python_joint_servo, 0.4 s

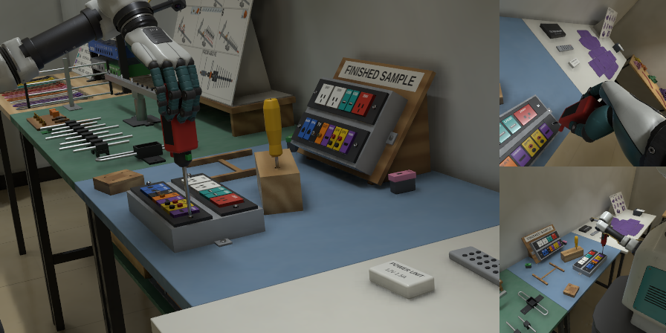R joints 17 42 91 5 -96 64, 437 -567 221, -3 -2 -100, 32 -95 1, 36, tips 22 21 124, 22 72 126, 4 72 125, -13 62 120, -27 68 110. Torso joints 443. Base. Camera 50 -1807 455, 36 90 -25, 91 -40 -10
arm.servo_j([0.302, 0.726, 1.597, 0.091, -1.673, 1.116])
arm.gripper.move(0.036)
arm.move_thumb(0.022, 0.021, 0.124)
arm.move_index(0.022, 0.072, 0.126)
arm.move_middle(0.004, 0.072, 0.125)
arm.move_ring(-0.013, 0.062, 0.120)
arm.move_little(-0.027, 0.068, 0.110)
torso.move(0.443)
base.move(0.000, 0.000, 0.000)

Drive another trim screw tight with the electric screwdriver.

arm.servo_j([0.304, 0.715, 1.584, 0.082, -1.675, 1.121])
arm.gripper.move(0.021)
arm.move_thumb(0.028, 0.051, 0.114)
arm.move_index(0.020, 0.054, 0.121)
arm.move_middle(0.004, 0.062, 0.122)
arm.move_ring(-0.012, 0.062, 0.120)
